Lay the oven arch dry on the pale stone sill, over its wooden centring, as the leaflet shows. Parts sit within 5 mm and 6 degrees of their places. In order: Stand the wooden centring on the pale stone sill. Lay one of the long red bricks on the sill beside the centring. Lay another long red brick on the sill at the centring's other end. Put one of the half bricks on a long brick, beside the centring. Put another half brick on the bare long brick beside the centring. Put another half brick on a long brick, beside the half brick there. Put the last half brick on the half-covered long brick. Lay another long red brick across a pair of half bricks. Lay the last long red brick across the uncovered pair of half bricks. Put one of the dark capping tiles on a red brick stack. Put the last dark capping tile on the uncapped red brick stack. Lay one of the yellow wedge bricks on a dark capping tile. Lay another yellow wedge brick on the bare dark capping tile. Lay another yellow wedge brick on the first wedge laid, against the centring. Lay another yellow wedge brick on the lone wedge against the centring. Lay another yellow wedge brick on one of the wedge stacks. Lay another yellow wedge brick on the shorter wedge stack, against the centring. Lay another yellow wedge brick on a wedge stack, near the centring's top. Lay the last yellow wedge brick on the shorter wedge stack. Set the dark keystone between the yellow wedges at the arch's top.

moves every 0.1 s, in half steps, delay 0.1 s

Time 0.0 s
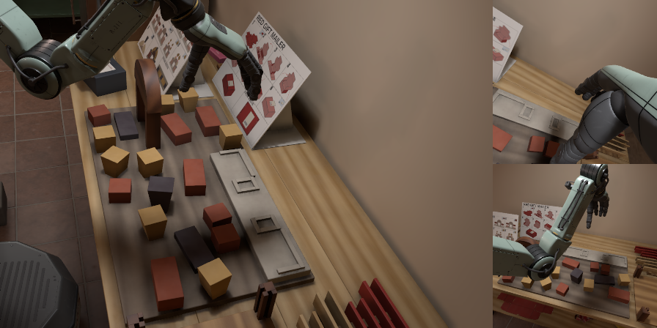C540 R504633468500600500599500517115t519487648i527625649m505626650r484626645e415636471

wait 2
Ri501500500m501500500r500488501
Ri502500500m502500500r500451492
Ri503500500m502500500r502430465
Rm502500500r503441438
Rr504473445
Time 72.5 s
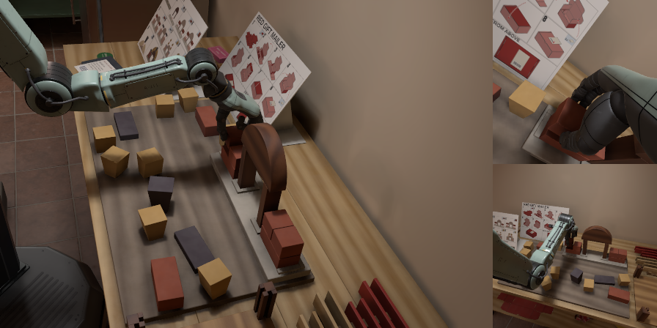C540 R519700518499600500594500534048t519522648i531589650m508589650r487552567e411655483

R500500500
R500510494
R502520490
R502522490
R502516493500502500500
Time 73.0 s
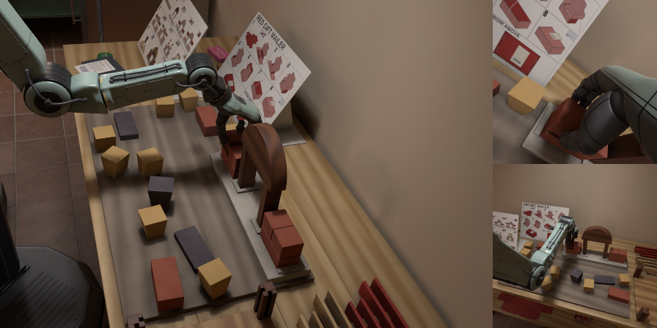C540 R520703517500600500594501535048t519522648i531589650m508589650r487552567e410656482

hold
R500500500500500500500
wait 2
R500500500t502522496i499489498m499489497
R500502500t501507499i500496499m500496499
Rt500499500i500501500m500501500
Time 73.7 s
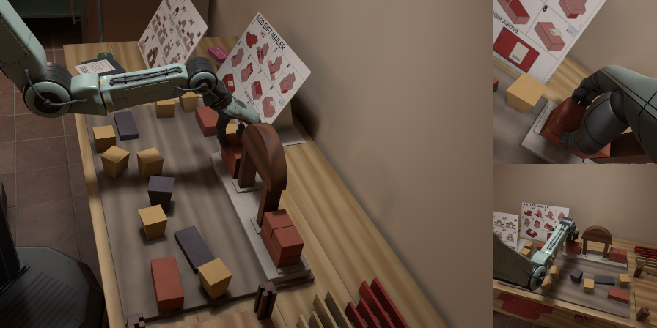C540 R520705516499600500594501534049t519522648i531589650m508589650r487552567e410656482

hold
R499502499i500501500m500501500
Rt499500500i500501500m500501500
Rt500498500i500503500m500503500
Rt500494500i500507500m500507500r500499503
Rt500491500i500509500m500509500r500499506
Rt500494500i500506500m500506500r500499507
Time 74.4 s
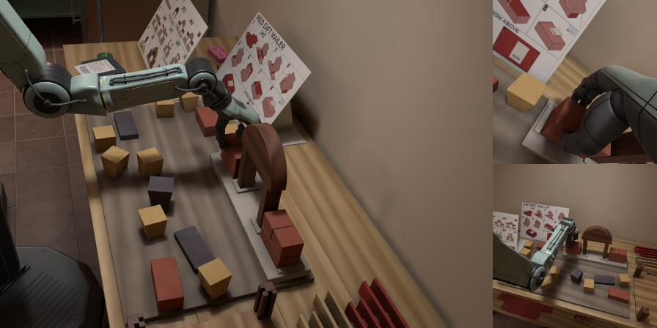C540 R520706516499600500594501534058t519517649i531594650m508594650r487551568e410656482

Rr500499507
R500496503r500499506
R496482510r500498505
R491466520
R485450537
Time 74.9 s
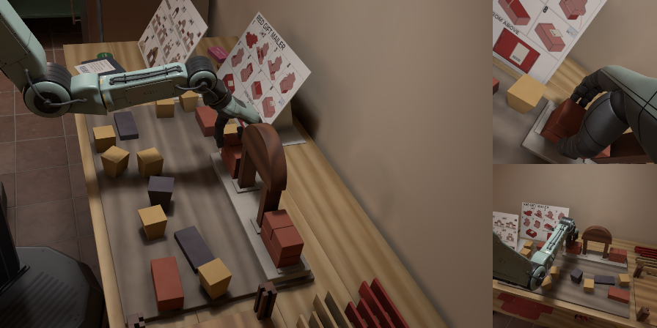C540 R520704517499600500594501534070t519511649i531600650m508600650r487549579e410656482

R478442555t500499500i500502500m500501500
R469456575
R463480589m500501500
R461504591
R459520590
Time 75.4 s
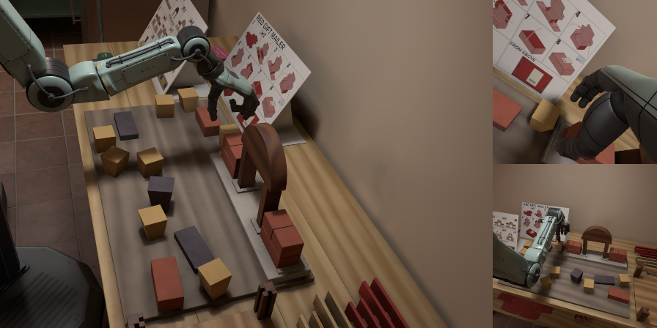C540 R513693534500600500594500534072t519510649i531602650m508601650r487548580e408656488

R458530589
R459534587
R465540579
R469544566501500499500
R481542541
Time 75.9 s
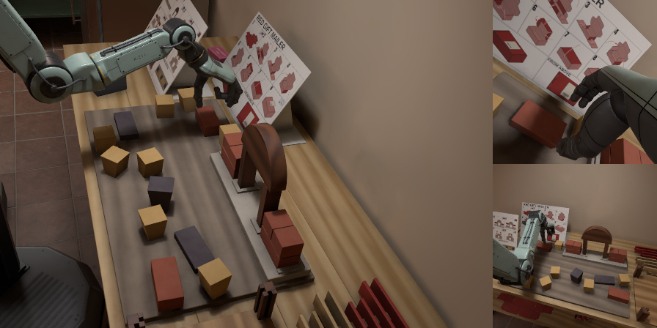C540 R502701558499600499594501534072t519510649i531602650m508601650r487548580e404656496

R491534517
R497518503
hold
R500500500
hold
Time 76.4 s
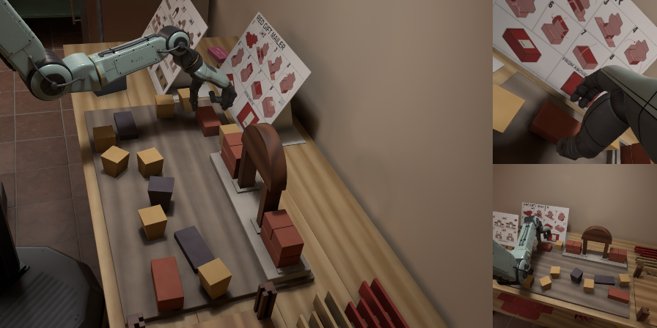C540 R499708563500600500594500534072t519510649i531602650m508601650r487548580e403656498

R500502500
R499514499
R499530499
R500542500
R500546500t500502500i500497500m500498500
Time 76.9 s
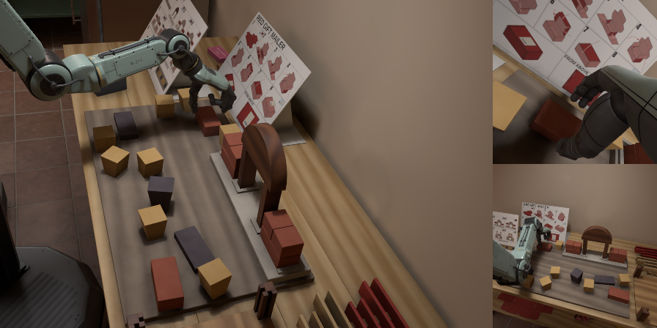C540 R499712563500600500594500534072t519510649i531602650m508601650r487548580e403656498

R500540500t500506500i500494500m500495500
R500530500
R500514500t500505500i500495500m500495500
Rt500504500i500495500m500495500
R499500499t500504500i500495500m500495500
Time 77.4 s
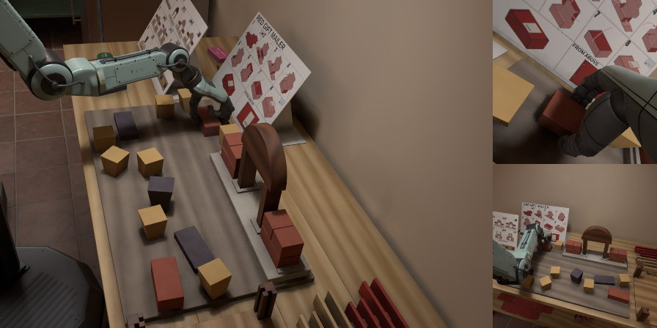C540 R499721563500600500594500534061t520516649i531596650m508596650r487548580e403655498

Rt500504500i500495500m500495500
Rt500504500i500496500m500495500
Rt500499500i499500500m499500500
Rt500510499i499496500m500496499r500500499
Rt501521497i499491499m500492498r500500496
R500496500t502529494i499487498m500487496
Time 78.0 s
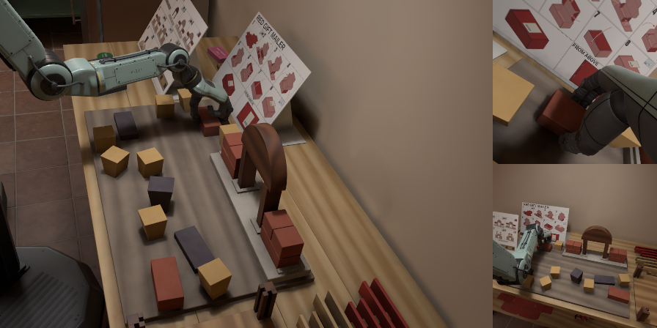C540 R499721563500600500594500534051t519520649i530590650m508590650r487548579e403656498

R500478500t502527494r500500496
R503454500t502528493i499485497m499485496r500500497
R503426497i499484497r500500497
R504404490r500500497
R512398472r500501497
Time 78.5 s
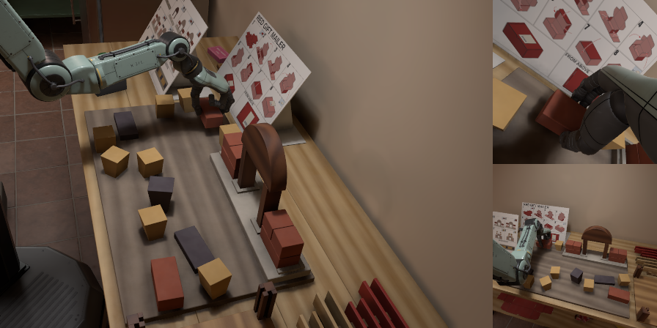C540 R499710563500600500594500534048t520522649i531590650m508590650r487548573e403656497

R522406454
R531426431r500501497
R538444416
R541464404
R541476402i498485497r500502499
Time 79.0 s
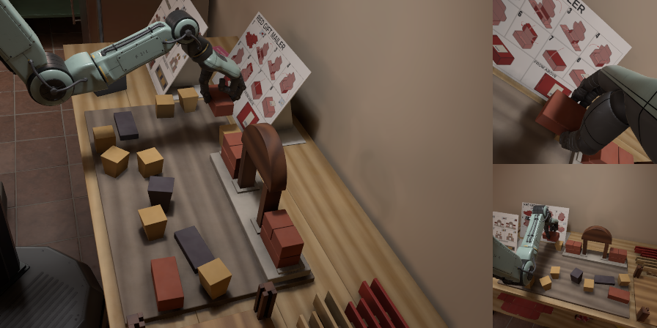C540 R507690546500600500594500534048t519522649i531589650m508589650r487550569e406656493

R541484402
R542488403
R541494407
R535502416
R525512440
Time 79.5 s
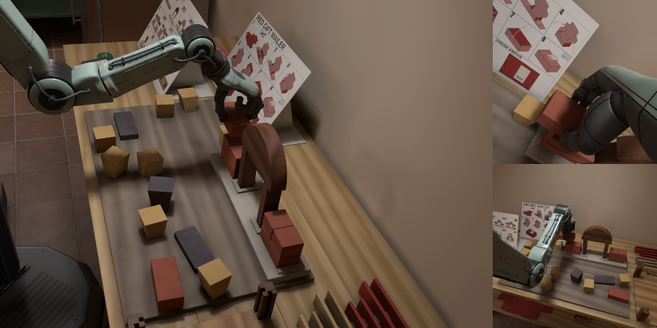C540 R518687519500600500594500534048t519522649i530589650m508589650r487551568e411655484

R513516465
R506510486
hold
R499496501
hold
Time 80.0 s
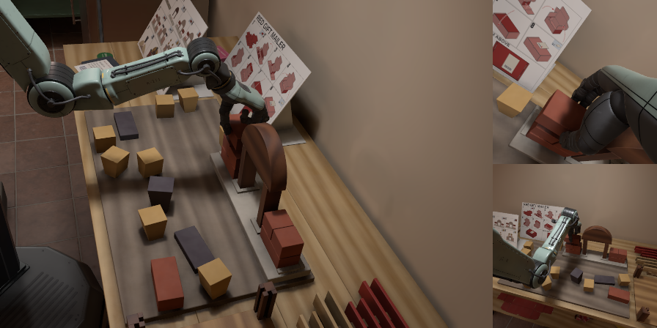C540 R521691512500600500594500534048t519522649i530589650m508589650r487551568e413655481

hold
hold
R500508494
R502520490499498501500
R503522489
R503514492
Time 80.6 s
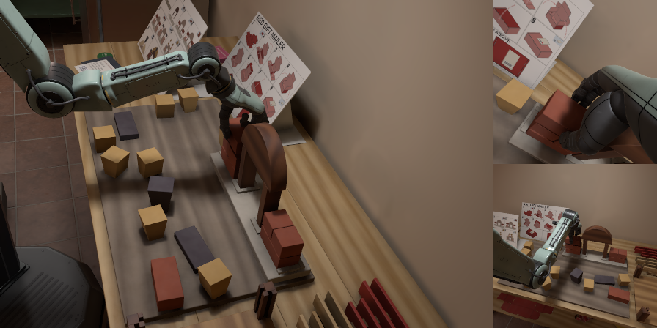C540 R521694511499600499594501535048t519522649i530589650m508589650r487551568e413655481

R500506494
hold
hold
hold
R500502500t501522496i499489498m500489497r500500499
R500504500t500507499i500496499m500496499r500500499
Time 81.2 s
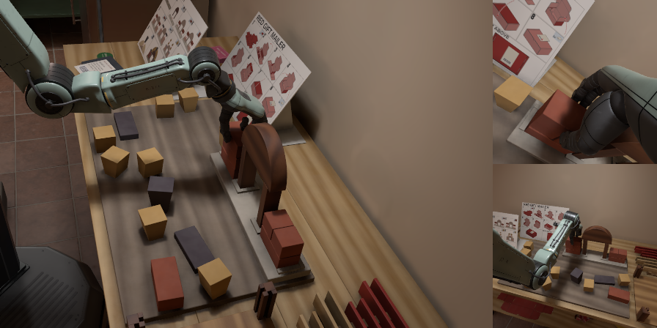C540 R522695510500600499594501535048t519522649i530589650m508589650r487551568e412655480

Rt500499500i500501500m500501500r500500501
Rr500500501
Ri500501500m500501500
Rt501500500i500501500m500501500
Rt500498500i500503500m500503500
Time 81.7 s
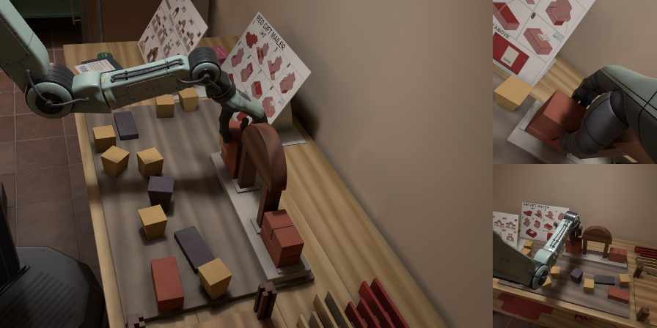C540 R522696510499600499594501535053t519519649i530591650m508591650r487551568e412655480

Rt500494500i500507500m500507500r500499503
Rt500491500i500509500m500509500r500499506
Rt500494500r500499506
Ri500503500m500503500r500499506
R499496501r500498505
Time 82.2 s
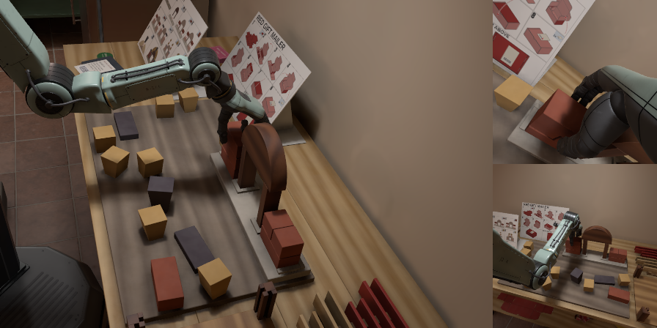C540 R522696510499600499594501535070t519511649i531600650m508601650r487550574e412655480

R496482510r500498504
R491462520
R485436531r500500501
R474422531t500502500i500498500m500498500
R456428498496500499500i500499500m500499500
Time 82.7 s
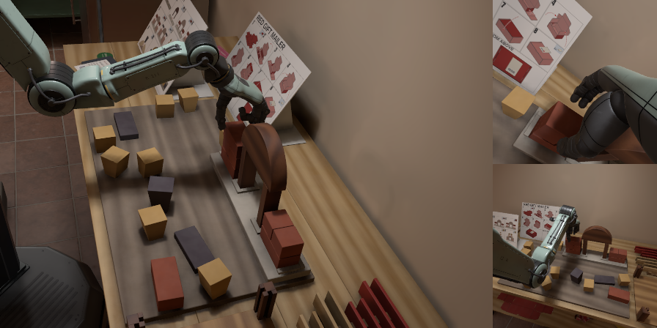C540 R519685515500600499594500535070t519511649i531601650m508601650r487548579e413655482

R440446458493500498500t501509500i500496500m500496500r500500499
R437474427493502498500t500501500i500499500m500499500r500500501
R440500410493502498500t500503500i500498500m500498500r500500501
R443516404492502500500t500499500m500499500
R448522403492502500500
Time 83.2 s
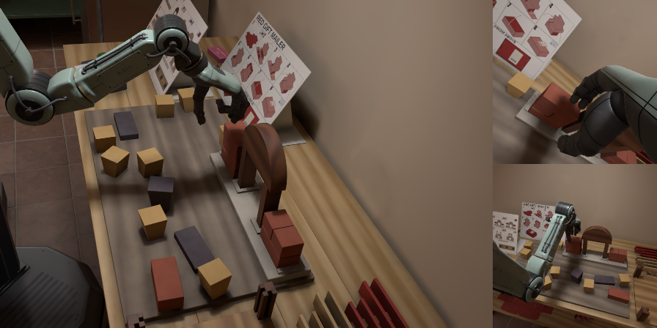C540 R504677499503600494594499533063t520516649i531598650m508598650r487548580e402659478

R452526405492500500500
R455528402492500500500
R458528399490502498500
R462528400490502498500
R466530402490502498500
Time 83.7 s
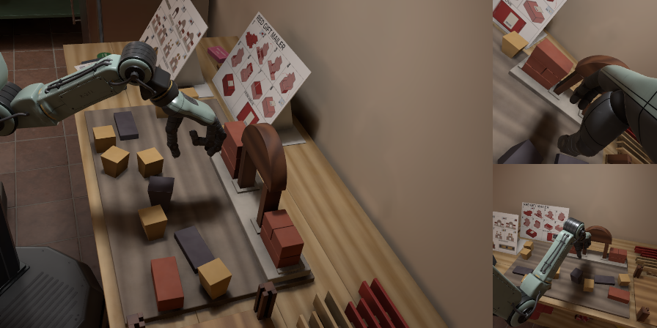C540 R491683472505599486595500532062t520516649i531597650m508597650r487548580e386664471

R470530401490502498500
R477530399492502497500
R483530397490502496500
R489532397489502497500
R496534398487502498500
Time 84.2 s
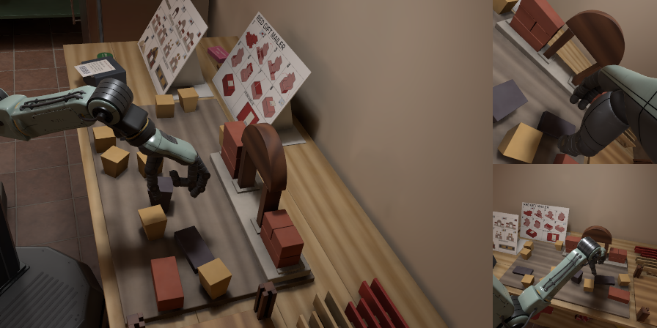C540 R485692444508597479595499531062t520516649i531597650m508597650r487548580e378665469

R500532397489502497500
R500532400489502497500
R501536407489502497500
R501542421492502497500
R499540448493502498500
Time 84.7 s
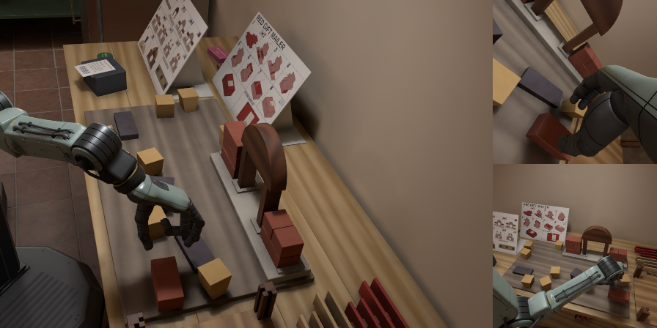C540 R485701416510595470595500530062t520516649i531597650m508597650r487548580e380664465

R502534476
R501520496
R500506500
hold
hold
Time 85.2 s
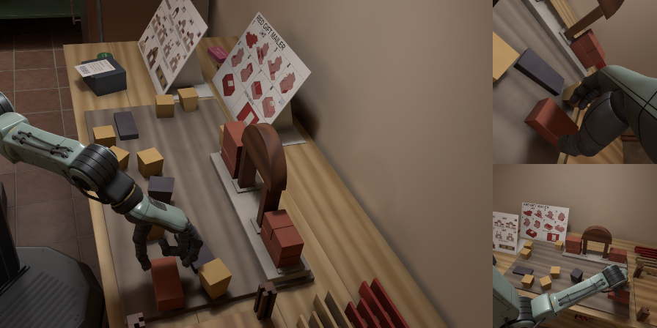C540 R485707411510594467596500529062t520516649i531597650m508597650r487548580e381664464

R500500506504500501500t500498500i500502500m500502500
R498500510511500503500t500495500i500504500m500505500
R497500511517500506500i500504500
R496500513520502506500
R498500510515502504500
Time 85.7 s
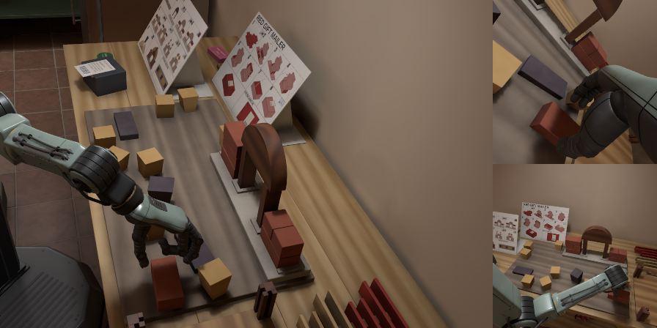C540 R484708413507597476596500529070t520512649i531601650m508601650r487548580e382664462

R498500507511500503500
R499500504507500502500
hold
hold
hold
R500514500
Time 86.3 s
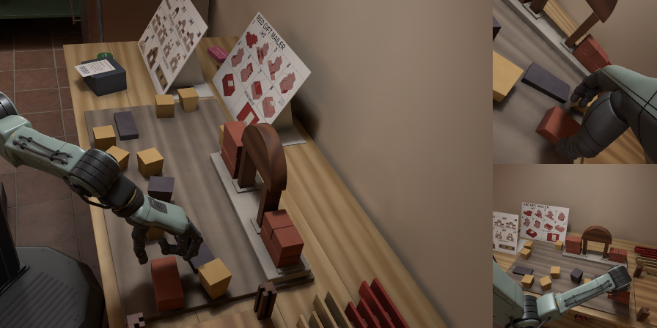C540 R484708415505599484596500528071t520511649i531601650m508602650r487548580e384663461

R501528501
R501540501
R500544500t500503500i500498500m500498500
R499538501t500506500i500495500m500495500
R499528501i500495500m500495500
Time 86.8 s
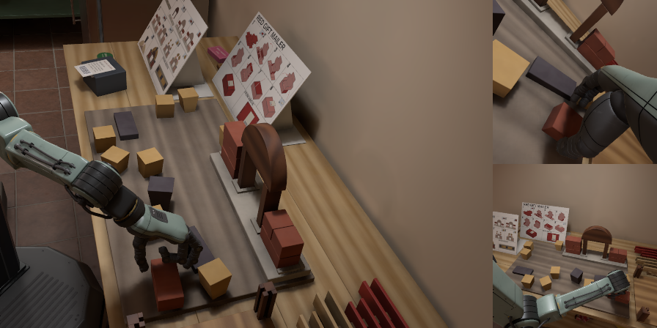C540 R484716415505599484596500528071t520511649i531601650m508602650r487548580e384663461

R500514500t500505500i500495500m500495500
Rt500504500i500495500m500495500
Ri500495500m500495500
Rt500503500i500495500m500495500
Rt500504500i500495500m500495500
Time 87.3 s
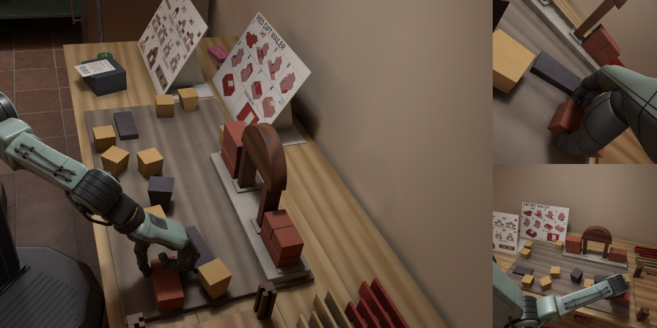C540 R484720415505599483596500528055t520519649i531593650m508593650r487548580e383663461

Rt500499500i501500500m500495500
Rt500505499i500498499m500498499r500500499
Rt501516498i499493499m500493498r500500497
R499498501t502527495i498487498m500489496r500500496
R500480500t502528494i499487498m500487496r500500496
R503458500t502528493i499484497m499485496r500500496
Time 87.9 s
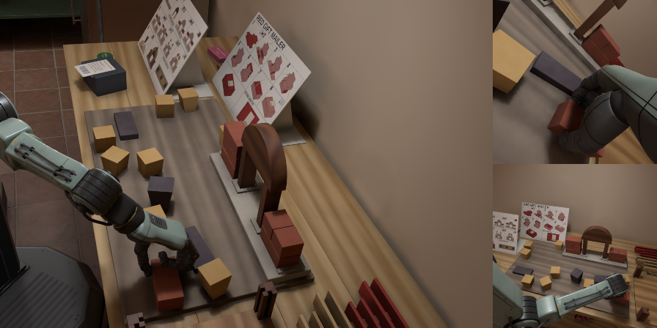C540 R483719415505599484596500528049t520522649i530590650m508590650r487548577e383663461

R511430503r500500497
R523410506r500500497
R545410512500498500500r500501497
R566422519
R582438524500498500500r500501497
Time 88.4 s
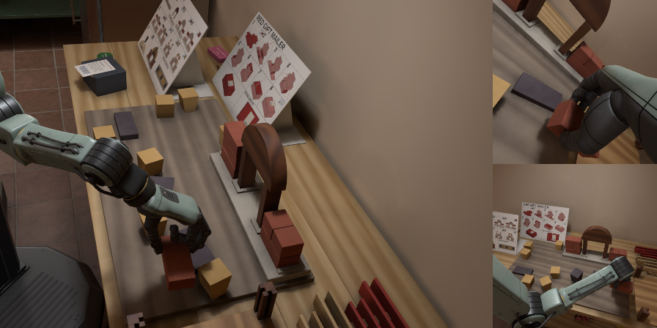C540 R491700417505599484596500529048t520522649i531589650m508589650r487549571e388662459

R590448527500496500500
R594456528499496499500r500501498
R594462531499496499500
R594468534r500502498
R596474535499498499500
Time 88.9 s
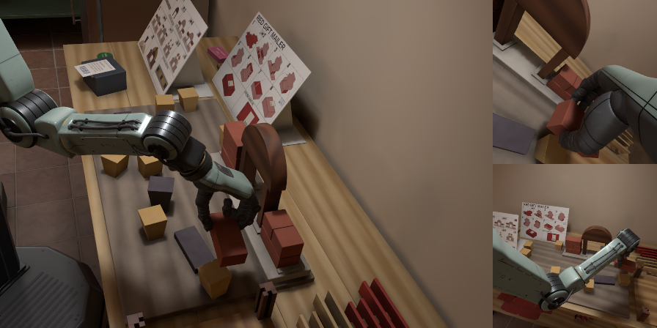C540 R516688425505599484595501532048t520522648i531589650m508589650r487550569e409655454

R594482539499496499500
R593490544
R584502546
R570512546
R549516539
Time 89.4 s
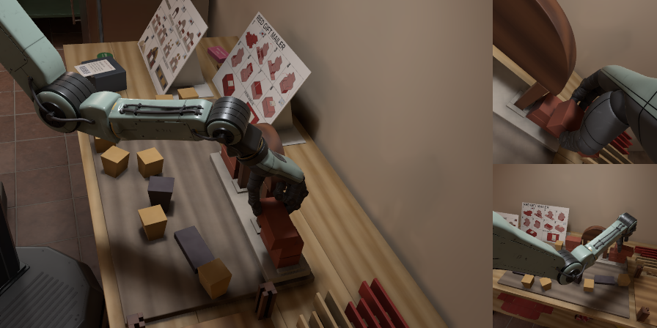C540 R541687437504599484594502534048t520522648i531589650m508589650r487552567e429643454

R531512526
R513506510
hold
R497498500
hold
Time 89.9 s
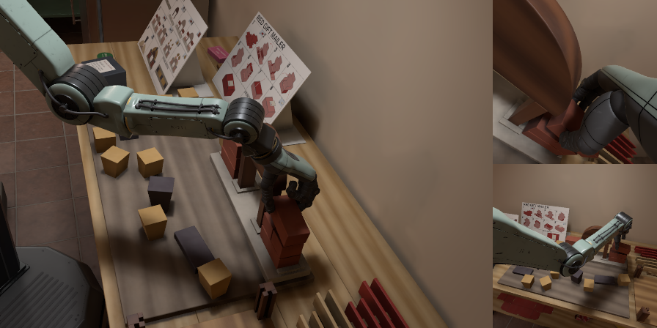C540 R547689442505599484594501534048t520522648i531589650m508589650r487552567e434639456

R499494501
R500476500
R499454499
R497428497
R492410497499498499500
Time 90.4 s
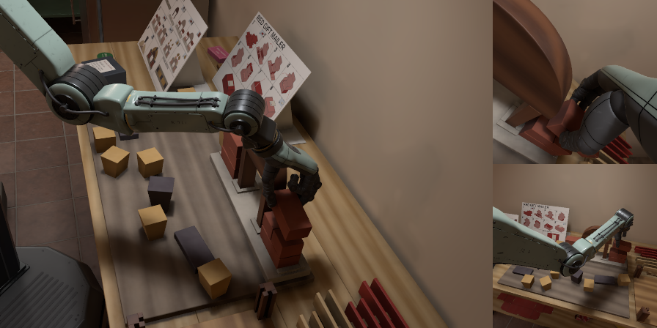C540 R547683442505599484594500534048t520522648i531589650m508589650r487552567e434639456

R472406491
R448418484497500500500
R424456474496502501500
R409496466494502500500
R401526465
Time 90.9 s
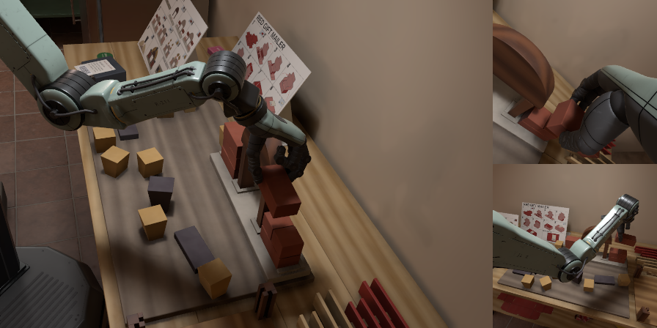C540 R534665437507598482594500534048t520522648i531589650m508589650r487552567e430642455

R406540466496500501500
R411552469496500501500
R416558471496500501500
R417564472496500501500
R421566473494500500500
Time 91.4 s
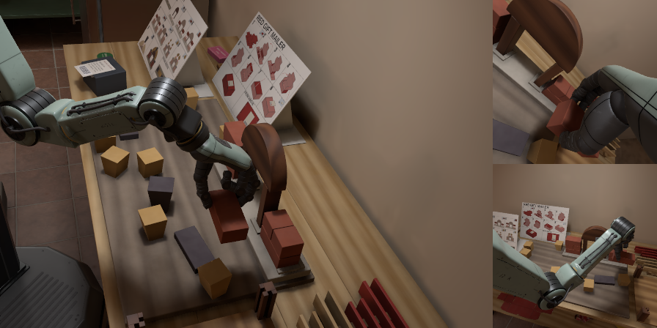C540 R510678428508597479594500534048t520522648i531589650m508589650r487552567e409655456

R424570474
R428572475496500501500t500528493m500485495
R430574476496500501500
R431574478494500500500
R438574479
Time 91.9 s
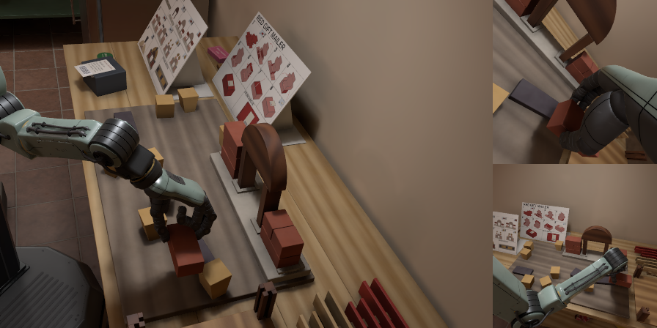C540 R490699421508597476594501534048t520522648i531589650m509589650r487552567e388663461

R451570484497500500500
R468556490
R485538496
R497518500
hold
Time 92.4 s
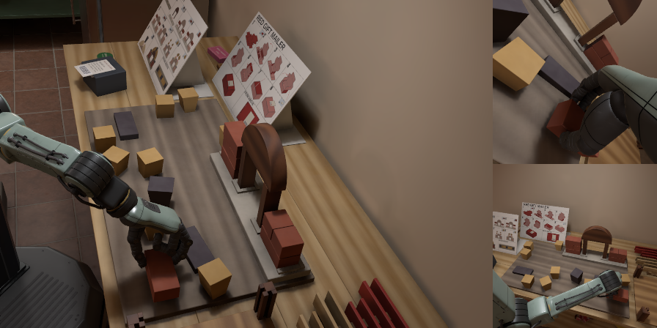C540 R480715417508596474594501534048t520522648i531589650m509589650r487552567e378664466

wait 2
Rt502528493
hold
R499502501
R499510501
R499516501
